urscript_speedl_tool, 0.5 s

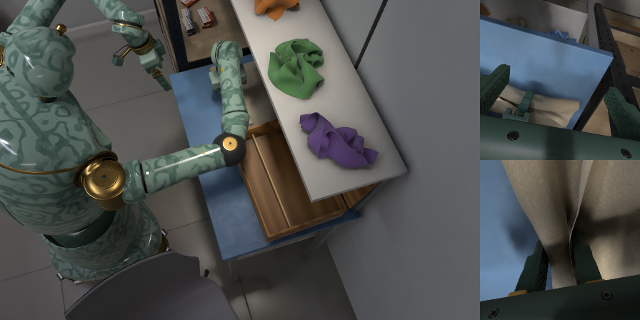R -39 1128 722, -1 100 -1, 95 1 30, 28. L -237 1005 725, 26 97 -2, -30 10 95, 110. Base. Camera 1144, 0 92 40, 100 0 0

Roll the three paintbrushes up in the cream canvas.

speedl(in_tool([-0.001, 0.000, 0.000, 0.00, 0.02, 0.00]), a=5) # right
rq_move(201) # right
speedl(in_tool([0.000, 0.000, 0.000, 0.00, 0.00, 0.00]), a=5) # left
rq_move(0) # left
set_base([0.000, 0.000, 0.000])
